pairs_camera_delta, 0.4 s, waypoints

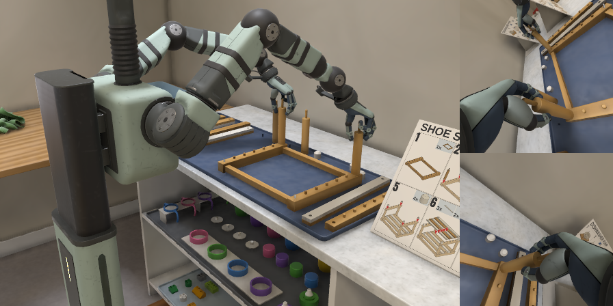R 371 -48 1363, 1 93 37, 98 -9 19, 29, tips 13 19 104, 20 60 106, 6 61 105, -8 34 49. L 178 -144 1607, 3 93 38, -90 -15 42, 28, tips 14 -19 104, 20 -60 106, 5 -59 105, -8 -34 50. Base. Camera 634, -2 -93 -38

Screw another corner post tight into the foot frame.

R: position x=+1 y=-1 z=-2 rotation rx=-0.5 ry=-50.7 rz=-19.9 grip=+1 thumb thumb_x=+0 thumb_y=-1 thumb_z=+0 index index_x=-1 index_y=+1 index_z=+0 middle middle_x=+0 middle_y=+0 middle_z=+0 ring ring_x=+0 ring_y=+0 ring_z=+6 | L: position x=+0 y=+1 z=-2 rotation rx=-1.2 ry=-45.0 rz=-18.1 grip=+1 thumb thumb_x=-1 thumb_y=+0 thumb_z=+0 index index_x=+0 index_y=+0 index_z=+0 middle middle_x=+0 middle_y=-1 middle_z=+0 ring ring_x=+0 ring_y=+1 ring_z=+4 | base forward=+0 left=+0 turn_left=+0.0
